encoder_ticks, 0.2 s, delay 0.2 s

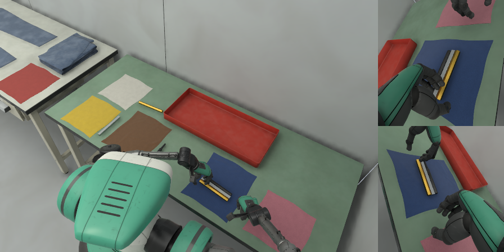R joints -4 119 -18 132 81 -13 16, 388 -278 91, 1 -1 -100, 82 57 0, 32, tips 15 23 125, 21 70 126, 4 71 125, -13 71 121, -27 73 109. L joints 61 25 -68 105 50 -74 24, 441 -50 67, -12 7 -99, -66 74 13, 35, tips 15 -22 124, 21 -72 126, 4 -72 125, -12 -72 122, -28 -74 109. Torso joints 253. Base. Camera -202 -317 1274, 58 31 -76, 49 -87 3
2002,3405,1839,3552,2968,1904,2231,32,15,23,125,21,70,126,4,71,125,-13,71,121,-27,73,109,2738,2331,1278,3244,2619,1202,2316,35,15,-22,124,21,-72,126,4,-72,125,-12,-72,122,-28,-74,109,253,0,0,2048

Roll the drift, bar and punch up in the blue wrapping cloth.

1961,3304,1914,3528,3199,1816,1843,32,15,23,125,21,70,126,4,71,125,-13,71,121,-27,73,109,2728,2391,1281,3288,2696,1250,2151,31,15,-23,125,21,-71,126,4,-70,125,-12,-71,122,-27,-73,109,253,0,0,2048
